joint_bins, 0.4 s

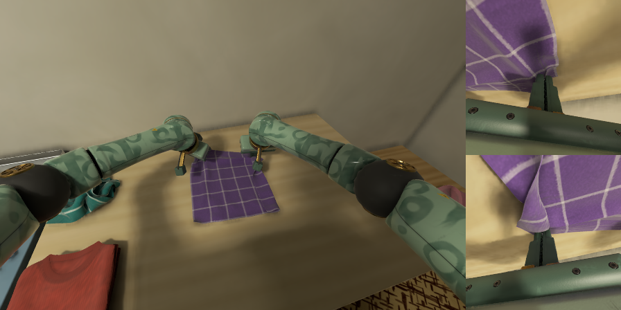R joints 84 6 -81 47 71 -68 59, 737 -75 801, 51 5 -86, -11 99 0, 2. L joints 84 19 -83 62 73 -66 43, 721 120 801, 52 -10 -85, 38 92 12, 2. Torso joints 240. Base. Head 0 42. Camera 193 0 1281, 74 0 -67, 0 -100 0

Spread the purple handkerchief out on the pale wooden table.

127 126 128 123 127 131 125 10 128 128 128 128 128 128 128 0 128 128 128 128 128 128
